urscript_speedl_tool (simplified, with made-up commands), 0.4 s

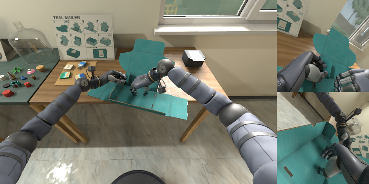R 10 501 427, -1 99 15, -100 -1 3, 36, tips 15 21 125, 21 73 125, 4 72 125, -13 73 122, -27 75 109. L -82 463 504, 93 38 -1, -2 0 -100, 10, tips 15 -34 124, 21 -59 126, 4 -59 125, -13 -59 122, -27 -61 109. Base. Head 0 49. Camera 1299, 0 75 66, 100 0 0

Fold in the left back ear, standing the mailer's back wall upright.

right: speedl(in_tool([0.000, 0.000, 0.000, 0.00, 0.00, 0.00]), a=5)
right: rq_move(146)
right: set_thumb([0.000, 0.000, 0.000])
right: set_index([0.000, 0.000, 0.000])
right: set_middle([0.000, 0.000, 0.000])
right: set_ring([0.000, 0.000, 0.000])
right: set_little([0.000, 0.000, 0.000])
left: speedl(in_tool([0.002, 0.010, 0.005, 0.00, 0.00, 0.00]), a=5)
left: rq_move(255)
left: set_thumb([0.007, -0.053, -0.022])
left: set_index([-0.003, 0.032, -0.011])
left: set_middle([0.000, 0.015, -0.007])
left: set_ring([0.000, 0.004, 0.000])
left: set_little([0.000, 0.000, 0.000])
set_base([0.000, 0.000, 0.000])
set_head([0.00, 0.00])
